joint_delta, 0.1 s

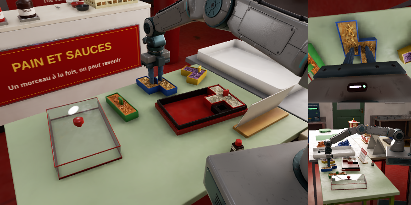R joints -11 76 18 42 -19 64 3, 733 214 47, 0 0 -100, 37 -93 -1, 33. Torso joints 583. Base. Camera -152 379 536, 82 -14 -56, -19 -98 -2

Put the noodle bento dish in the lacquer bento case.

R499502500495500503499468
